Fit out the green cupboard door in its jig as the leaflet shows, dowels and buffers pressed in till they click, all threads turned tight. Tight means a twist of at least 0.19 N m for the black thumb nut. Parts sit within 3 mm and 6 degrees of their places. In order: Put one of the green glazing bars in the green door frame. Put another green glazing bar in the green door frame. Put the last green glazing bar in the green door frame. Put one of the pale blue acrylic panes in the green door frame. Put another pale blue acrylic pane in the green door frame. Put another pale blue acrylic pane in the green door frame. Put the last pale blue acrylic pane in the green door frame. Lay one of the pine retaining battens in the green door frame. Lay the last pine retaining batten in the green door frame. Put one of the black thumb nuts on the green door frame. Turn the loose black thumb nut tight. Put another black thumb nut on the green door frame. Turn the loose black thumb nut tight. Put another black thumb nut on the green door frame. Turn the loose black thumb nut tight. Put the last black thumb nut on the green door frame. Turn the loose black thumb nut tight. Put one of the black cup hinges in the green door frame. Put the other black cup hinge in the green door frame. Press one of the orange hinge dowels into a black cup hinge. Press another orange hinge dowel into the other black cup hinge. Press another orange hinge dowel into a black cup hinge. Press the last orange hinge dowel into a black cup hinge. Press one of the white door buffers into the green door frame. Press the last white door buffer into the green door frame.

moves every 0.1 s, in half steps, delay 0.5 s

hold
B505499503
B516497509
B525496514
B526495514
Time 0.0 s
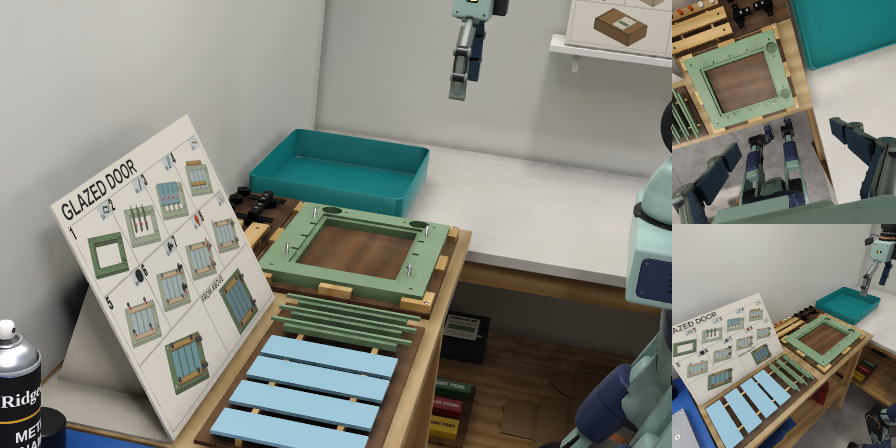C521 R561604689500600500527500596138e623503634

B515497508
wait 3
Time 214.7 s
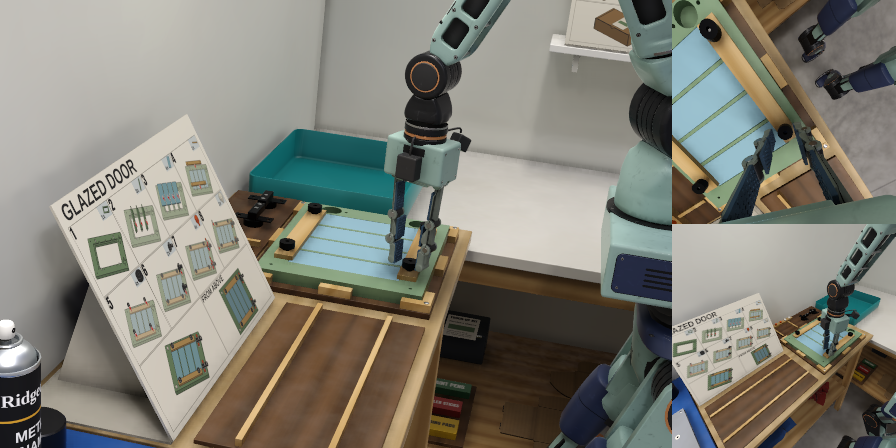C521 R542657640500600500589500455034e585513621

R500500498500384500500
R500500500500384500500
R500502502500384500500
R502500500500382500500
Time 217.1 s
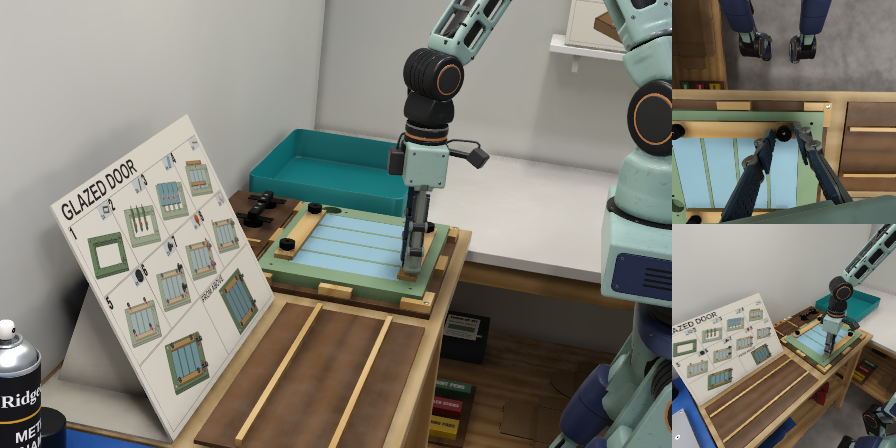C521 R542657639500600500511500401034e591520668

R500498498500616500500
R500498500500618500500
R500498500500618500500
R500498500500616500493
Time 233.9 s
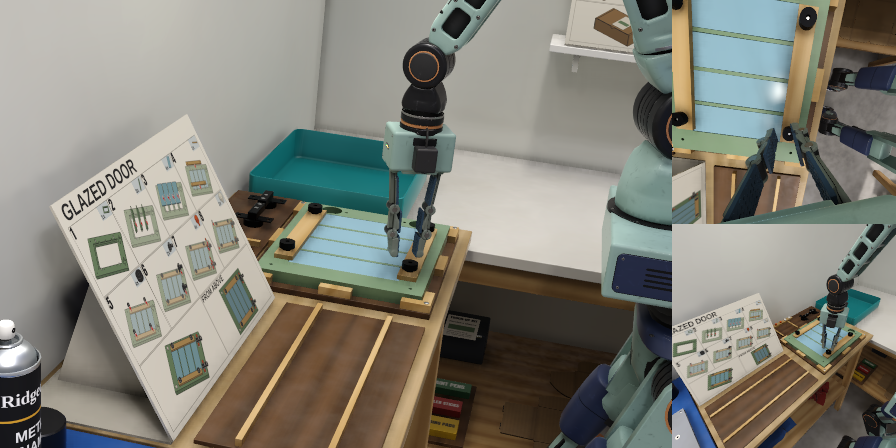C521 R539653643500600500599500516026e587512628

R424498572500514502500
R424500570502514502500
R422502570502514502500
R422500570500514502500
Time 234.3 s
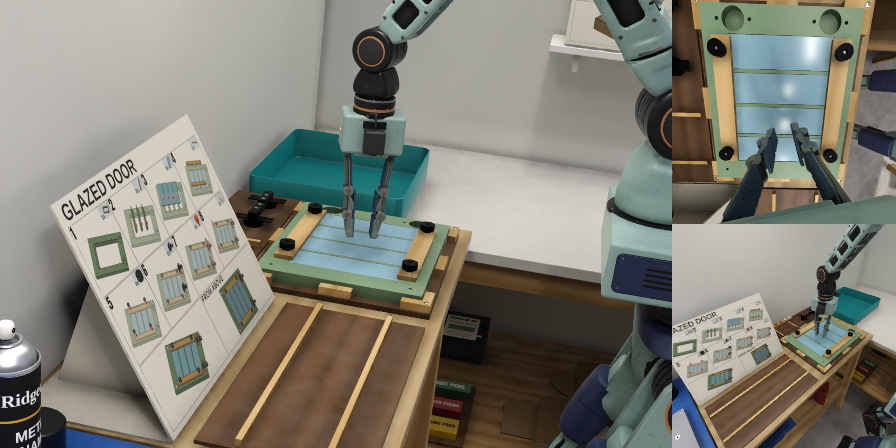C521 R521653659501600499600499504026e575519634

R422500572500514502500
R424500570502514502500
R431502563502514502500
R450514544500510502500
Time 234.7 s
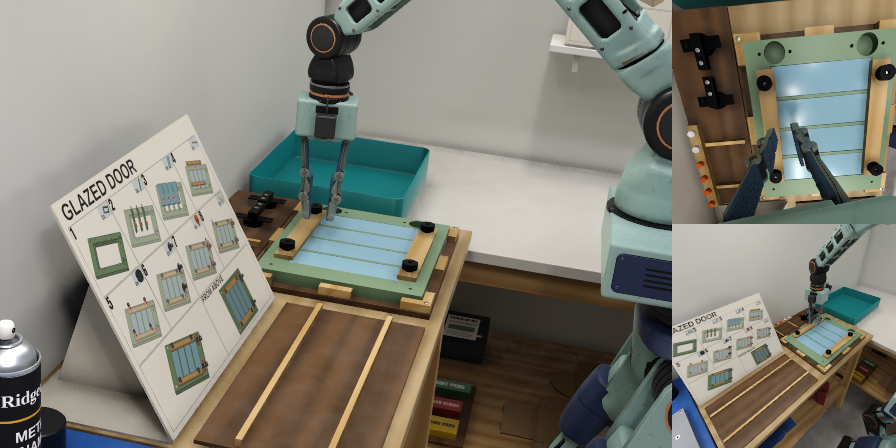C521 R504653675501600499600499493026e564530641

R469524525
R485518510
R494506501
hold
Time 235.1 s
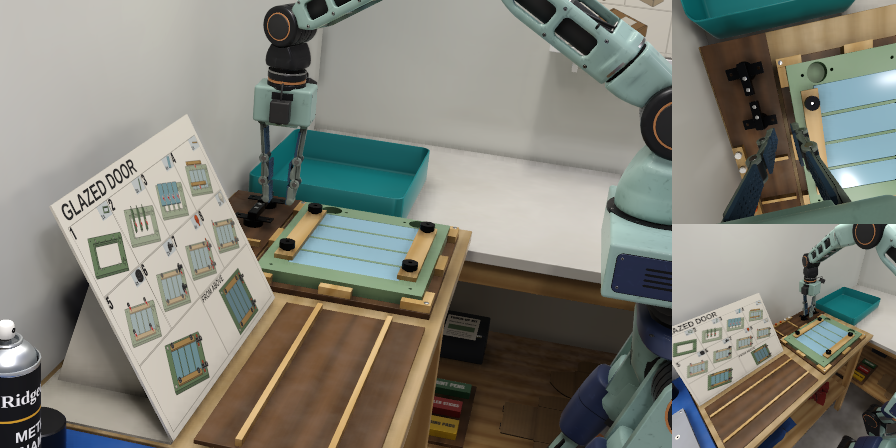C521 R487654691501600499598498482026e554546650

R500500500
hold
hold
hold
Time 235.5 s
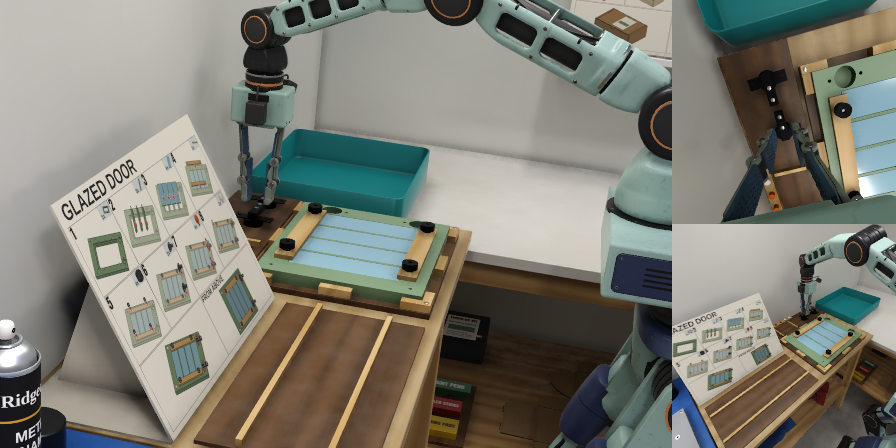C521 R480658697501600499597498478026e550558655

R500510500
R500522500502502502500
R500526500
R498520500500500500500
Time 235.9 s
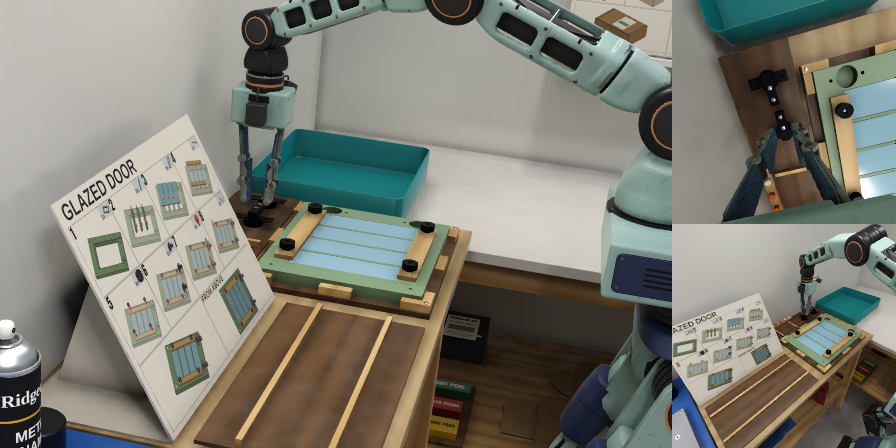C521 R480658697501600499597499478026e550557655

R500512500
R500506500
hold
R500500500500500500483
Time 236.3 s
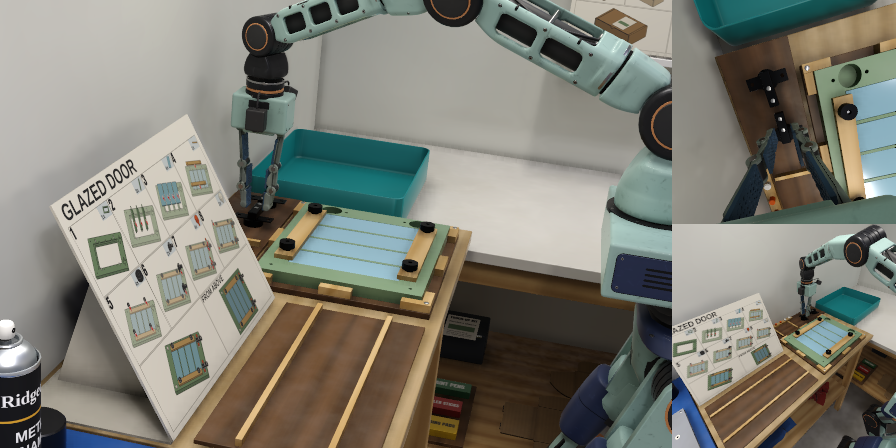C521 R480661697500600500597500477026e550558655

hold
hold
hold
hold
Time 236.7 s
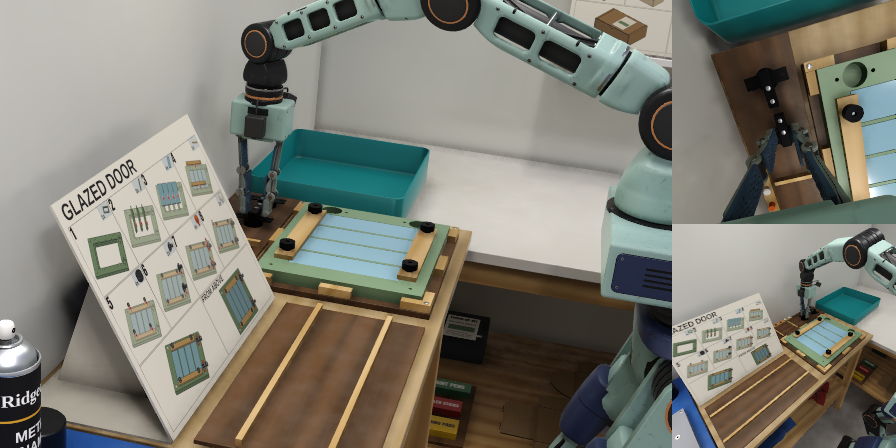C521 R480663697500600500597500477026e549559655

R500500500500500500493
hold
hold
R500482500
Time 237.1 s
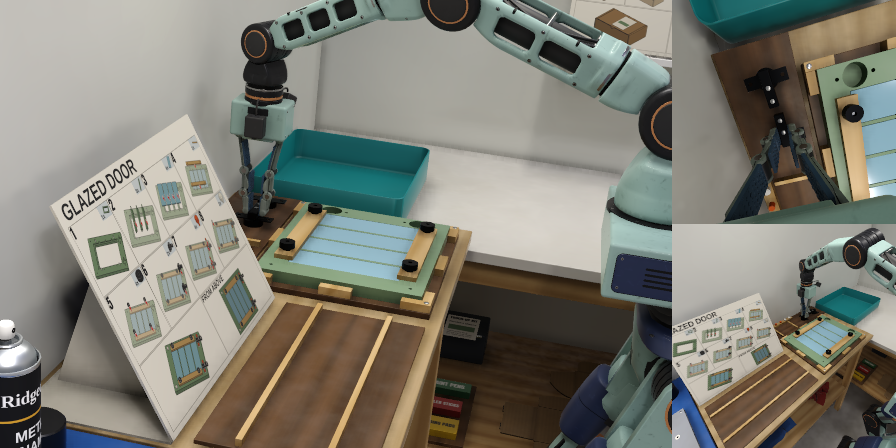C521 R480663697500600500597500477015e549560655

R502462500
R515440504
R532432509
R558454520
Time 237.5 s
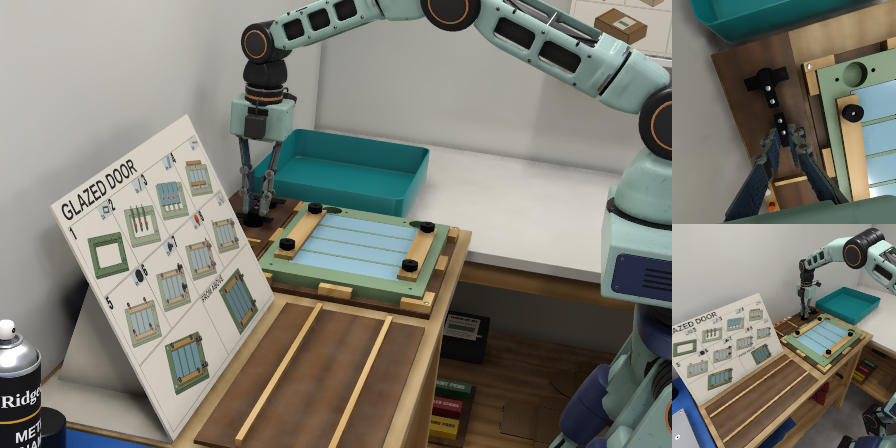C521 R480663697500600500597500477015e549560655

R581484526
R591500529
R591500529
R583502526
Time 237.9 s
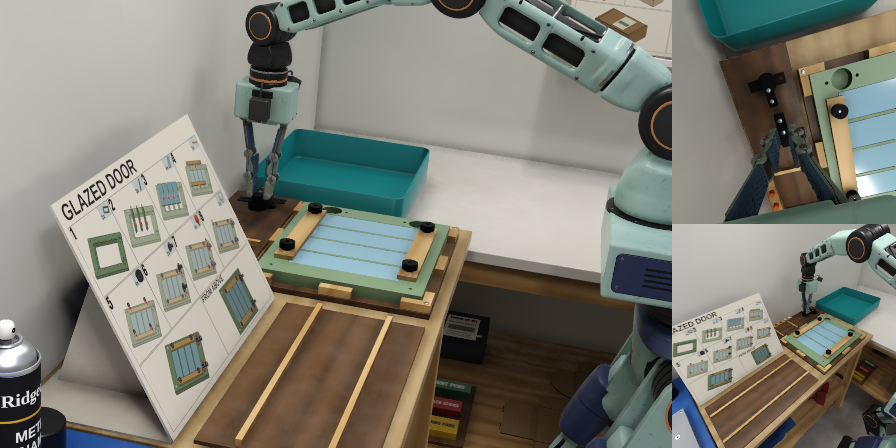C521 R482654698500600500597500477015e551554654

R572508521
R546520513
R523530507
R507524503
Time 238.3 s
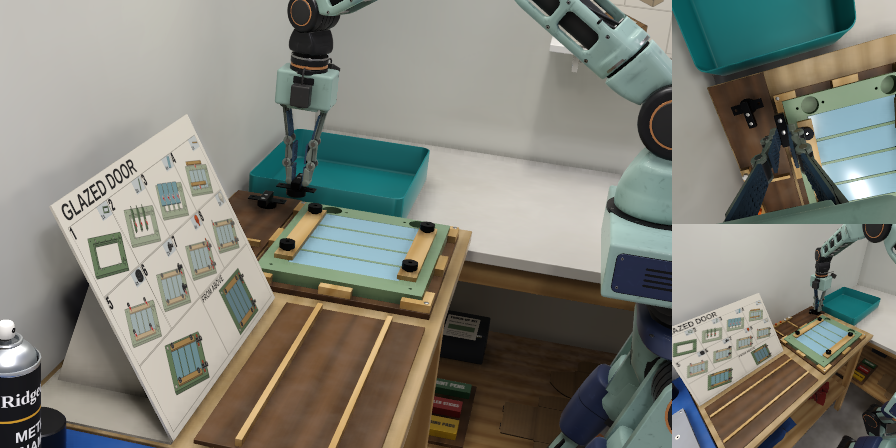C521 R500650704500600500597500477015e560540654

R500510502
R500502500
hold
hold
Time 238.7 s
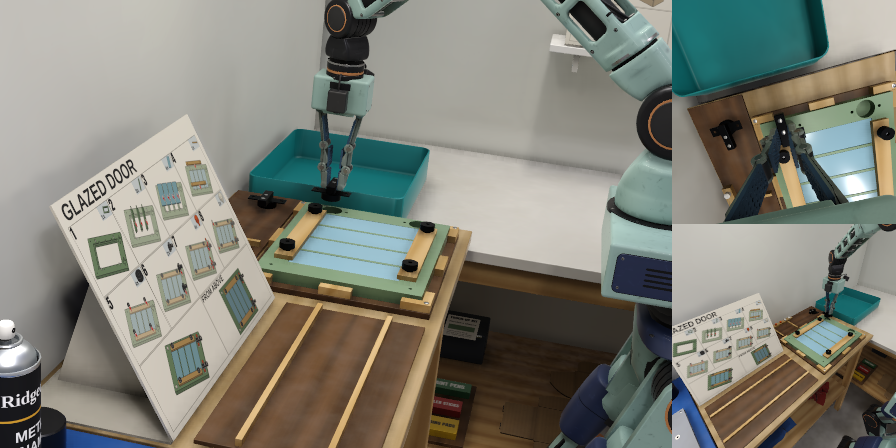C521 R513653707500600500597500477015e566534656

hold
hold
hold
hold
R502508498
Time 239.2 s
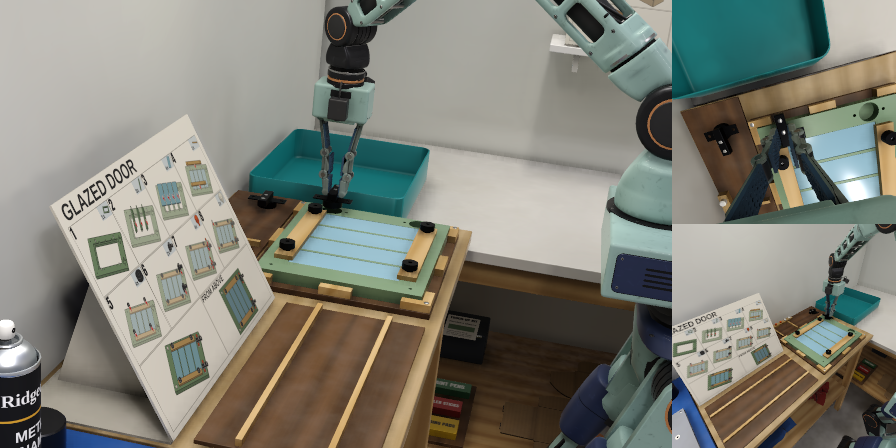C521 R513655708500600500597500477015e565535657

R502514498
R500516500
R500514500
R500514500
R500512500
hold
R500502500
hold
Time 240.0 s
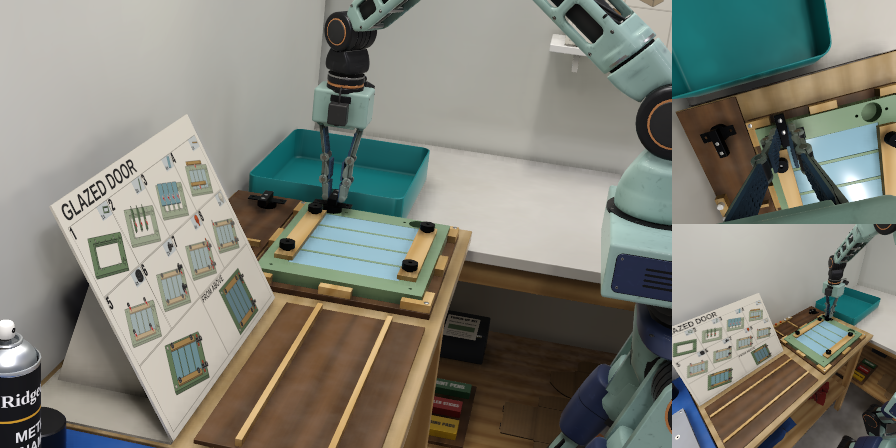C521 R514658708500600500597500477015e564536658

hold
R500500500500502500510
R500500500500502500509
R502500500500500500500
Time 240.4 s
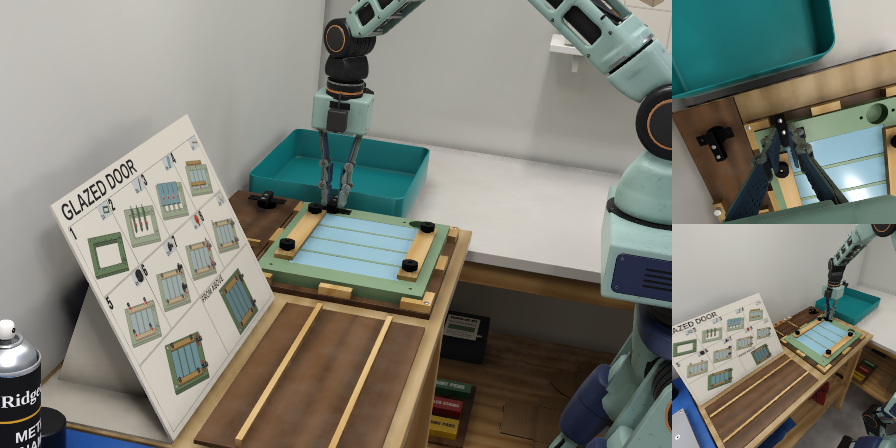C521 R514660708500600500597500477015e564537658

hold
R500500500
hold
hold
hold
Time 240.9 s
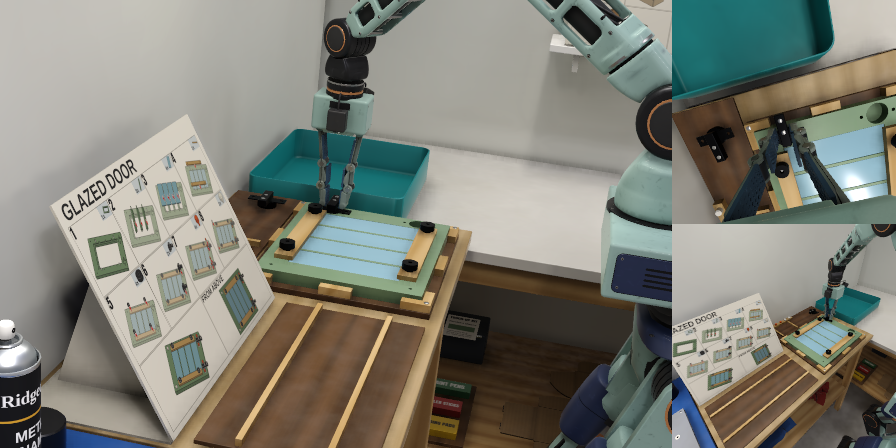C521 R513660708500600500597500476024e564537658

R500484500
R494468501500500500503
R465466511500498500503
R435478522
R415492527500498500500
R409500526500496500500
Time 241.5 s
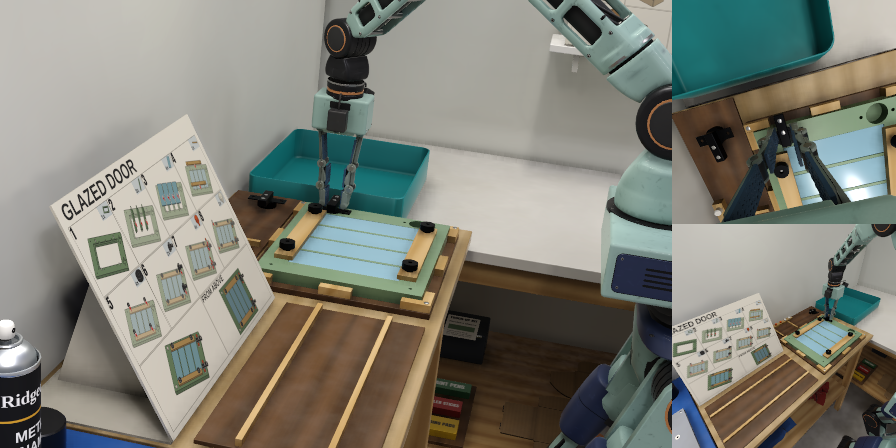C521 R514660707500600500597500477024e564537658

R413502525
R421504524500498502500
R442514517
R467522509500498502500
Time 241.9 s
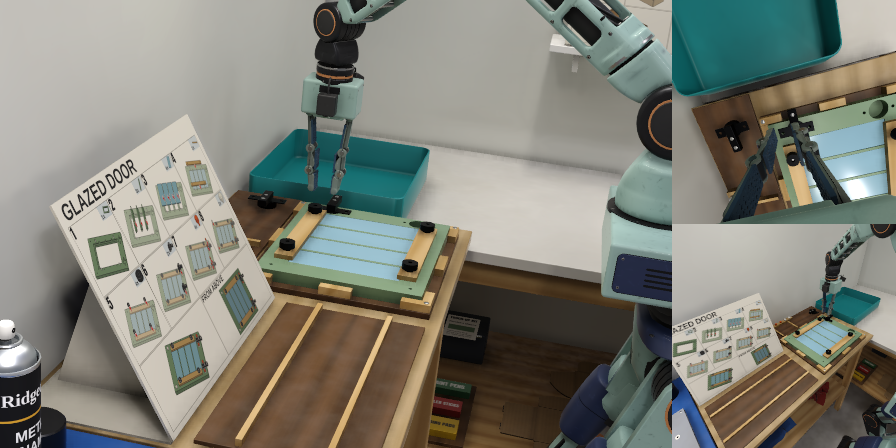C521 R506654710500600500597500477027e562540659

R484516504
R494506503
hold
R498500500
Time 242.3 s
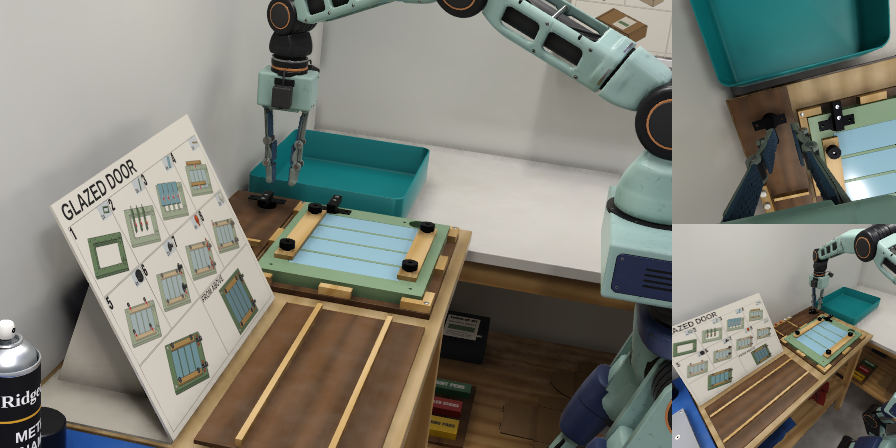C521 R488654716501600499598499479027e554558665

R498500500
hold
hold
R500510500
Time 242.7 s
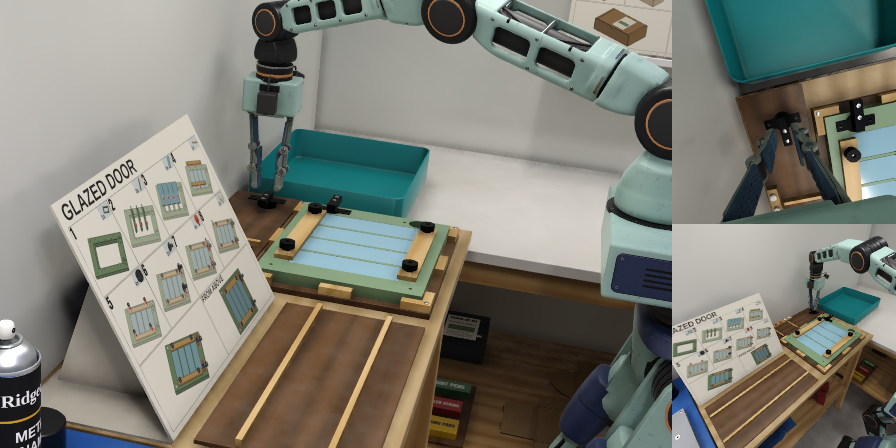C521 R483658717501600499598499480027e552566667

R500520500
R502524500
R502520502
R500514500
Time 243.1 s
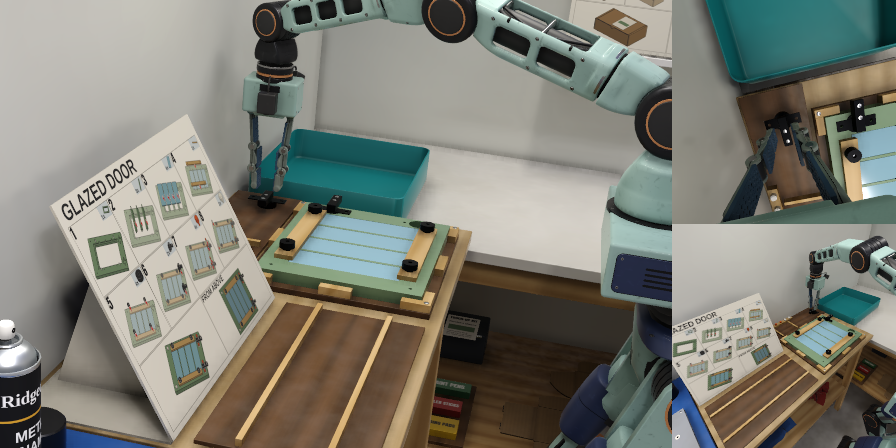C521 R483658717500600499598500480027e552566667

hold
hold
R500500502500500502482
R500500502
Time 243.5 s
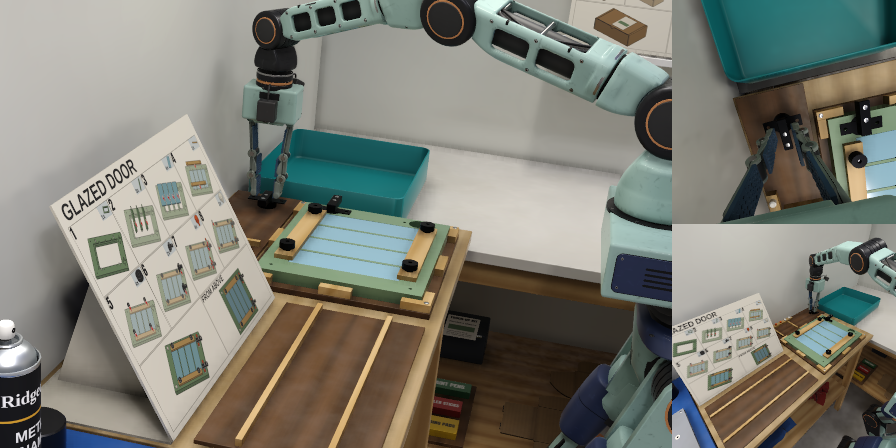C521 R483662717500600499598500480027e552567667

hold
hold
hold
hold
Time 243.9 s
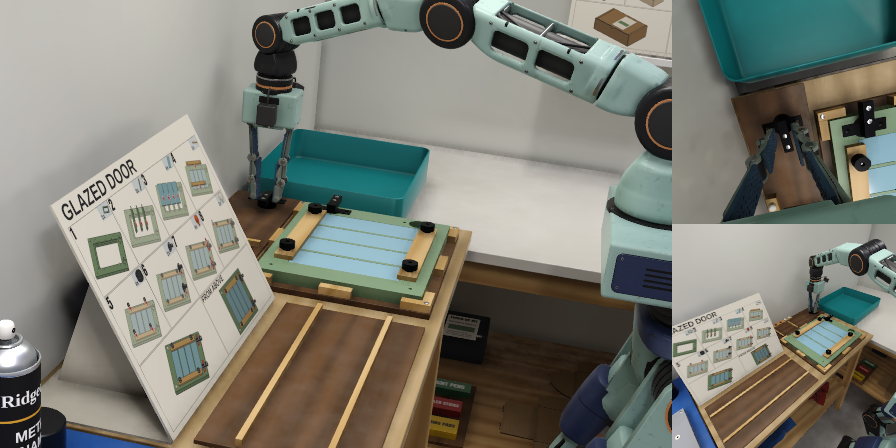C521 R483663717500600500598500480027e551568667

R500500500500500498493
hold
R500500500500500500500
hold
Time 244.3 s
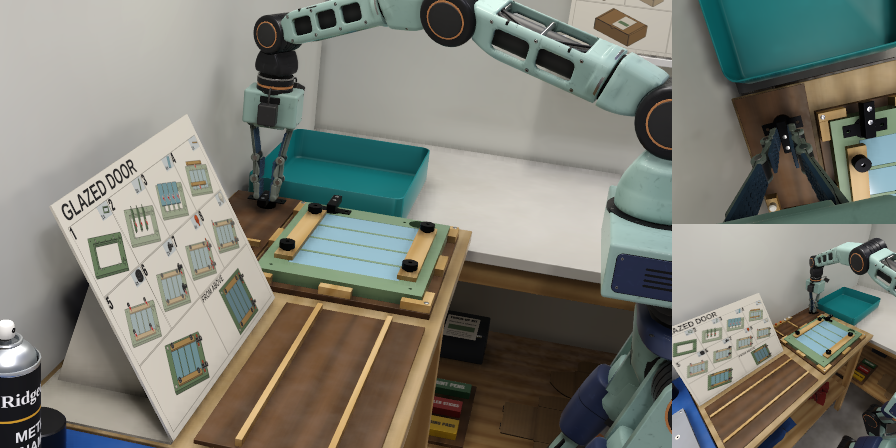C521 R483663717499600500598500480015e552568667

hold
hold
hold
R500480500
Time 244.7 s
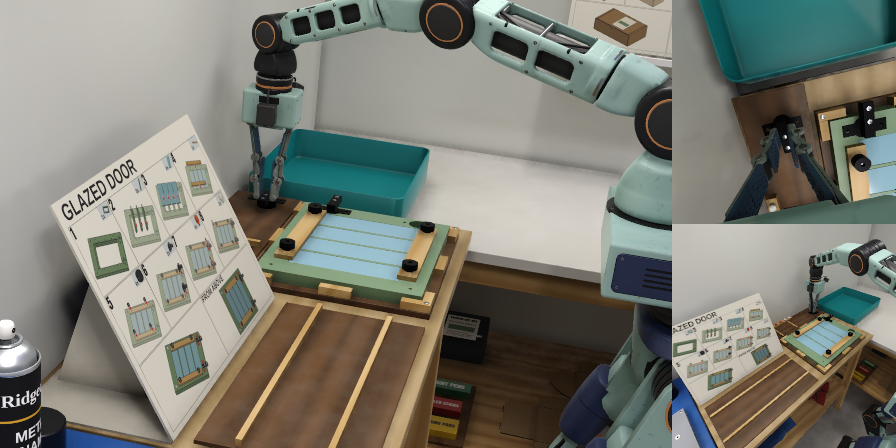C521 R483663717500600499598500480015e551569667

R504458499500498500500
R517442495500484500500
R531442491500466500500
R545458489500442500500
R556480485500422498500
R562494485500416498500
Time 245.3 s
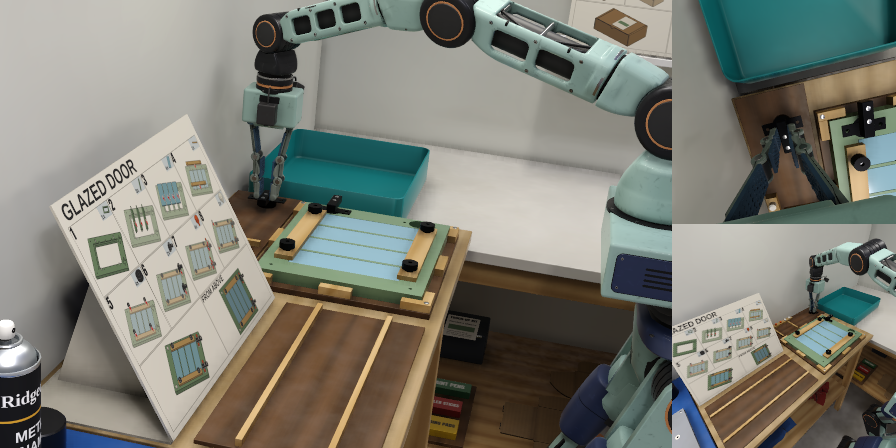C521 R483662717500600499598500480015e552567667

R562498483500414498500
R564500482500414498500
R566500482500414498500
R566498482498414498500
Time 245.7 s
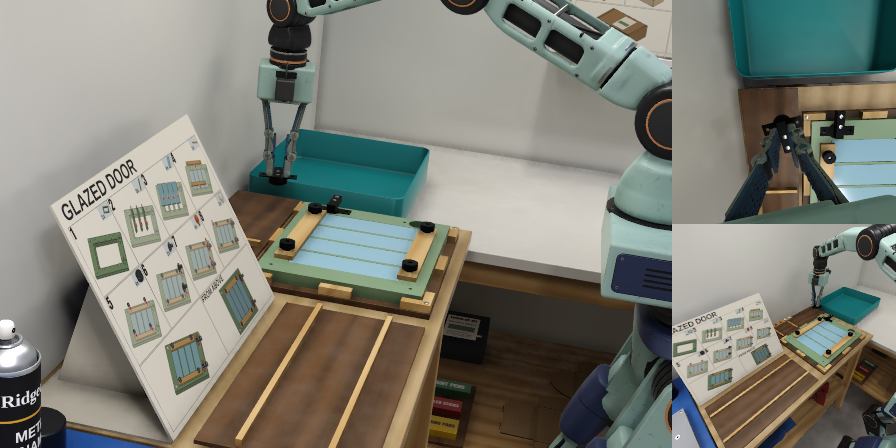C521 R490650715499600500600501506015e556553665

R566498482498414498500
R564500484500414500500
R566500482500414500500
R566498482500414498500
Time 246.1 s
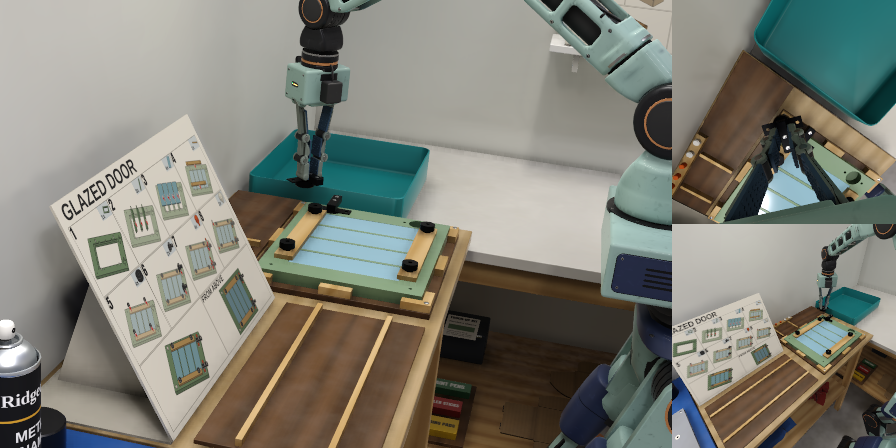C521 R503650712500600500575500566015e566539664

R564500482500414498500
R564500482500414498500
R566500484500414500500
R566500484500414500500
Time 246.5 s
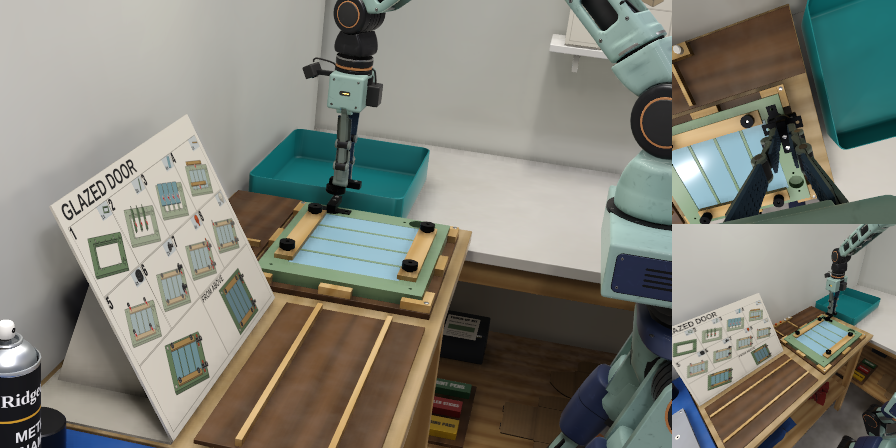C521 R518650708500600500519500598015e577529666

R564500482500414498500
R556504483500418498500
R547510487500430498500
R533520491498456498500
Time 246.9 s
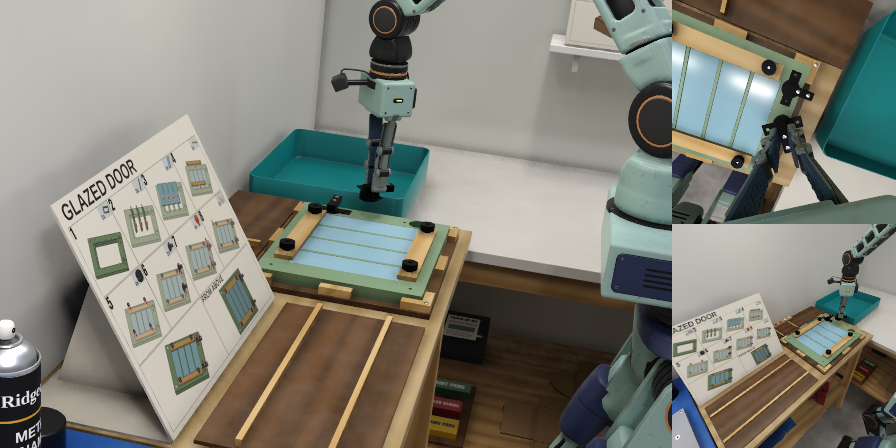C521 R532650703500600500454500589015e588522668

R519528495498480500500
R508522499500494500500
R502510500
hold
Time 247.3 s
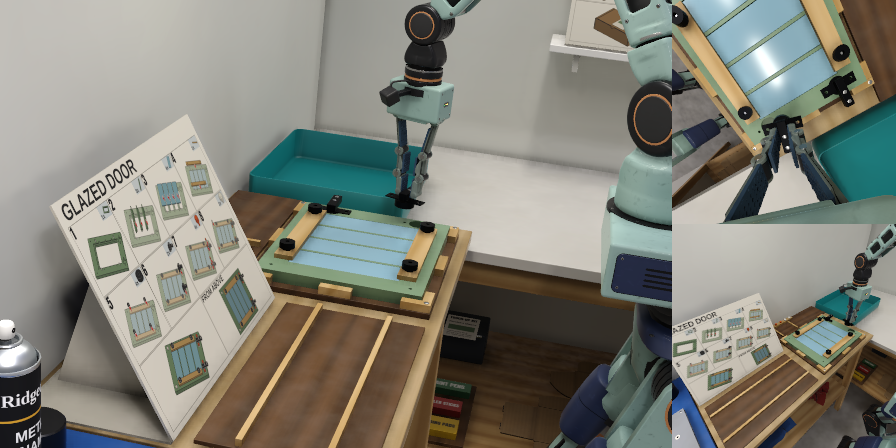C521 R546650700500600500410500543015e599517668

R500502500500500500500
hold
hold
hold
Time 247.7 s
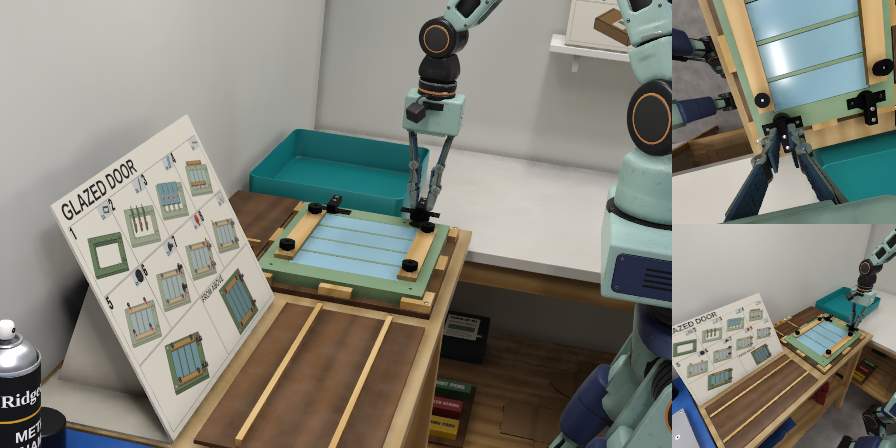C521 R551655699500600499403500523015e601518671

hold
hold
R500506500
R500512500
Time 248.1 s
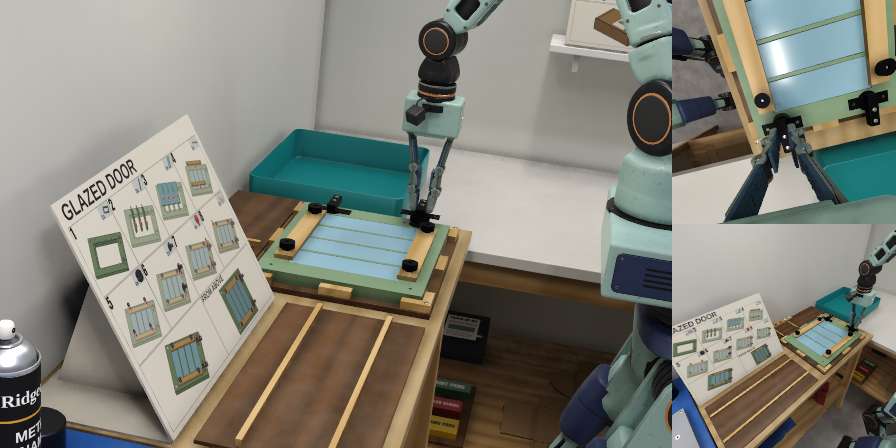C521 R551655698500600499403500523015e601518671

R500514500
R500514500
R500514500
R500512500
R500506500
R500502500
hold
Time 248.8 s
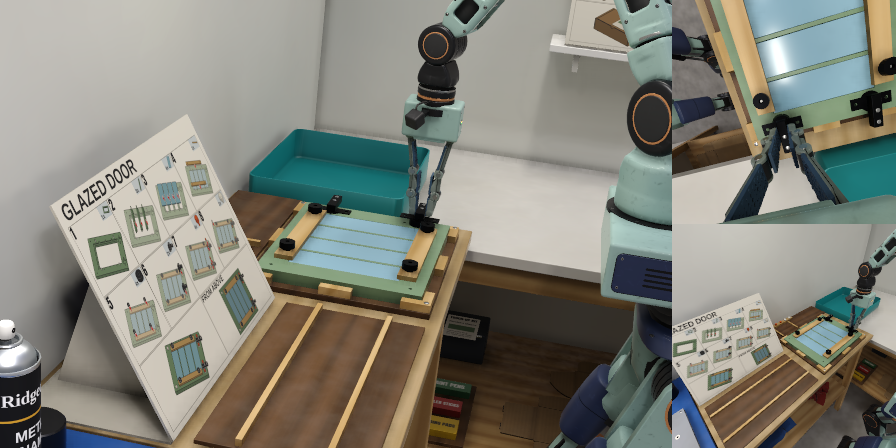C521 R551657698500600499403500523015e600519672

hold
R500502500500500500510
R500502500500500500509
hold
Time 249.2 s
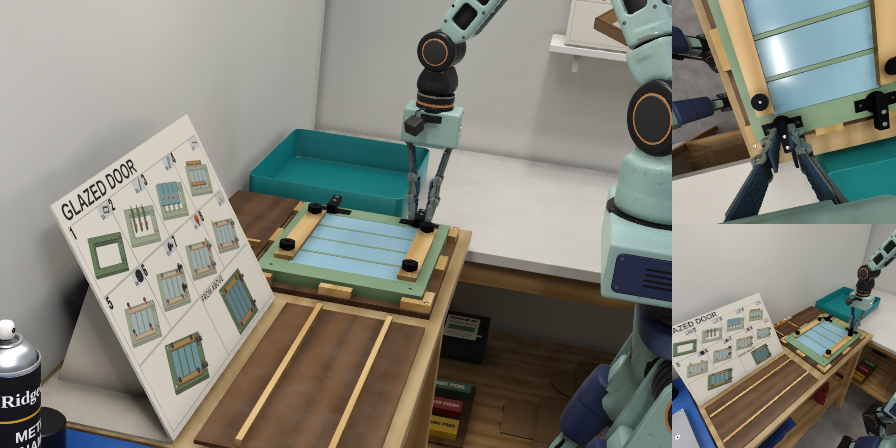C521 R551660698500600499403501523015e598520673

hold
hold
hold
R498478498
R487460496500504500497
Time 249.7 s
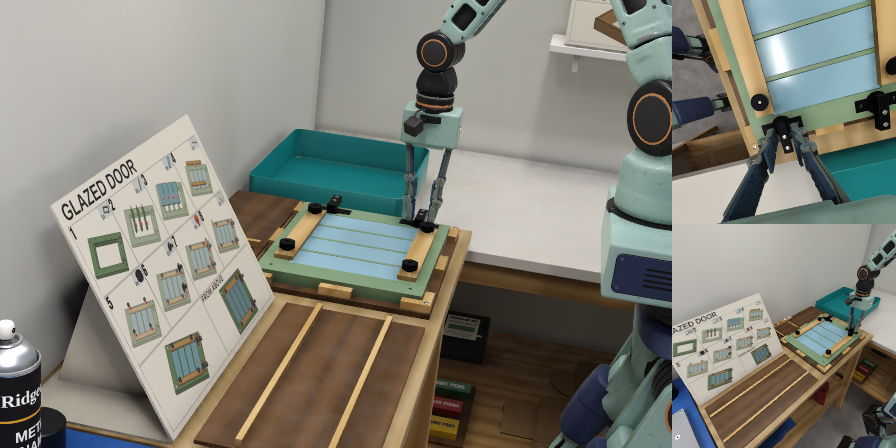C521 R551660698501600499403501523024e598520673

R453466483496522503500
R417486470492540503500
R398498465492548503500
R393500464492550503500
R398498465493550505500
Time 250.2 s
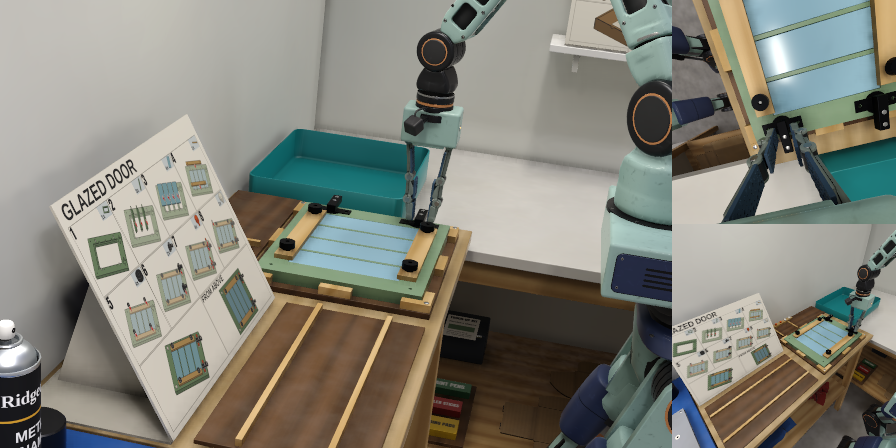C521 R551658698501600499403501523024e599519672

R395500463493550507500
R395500463493550509500
R396500465495550509500
R396498465495550509500
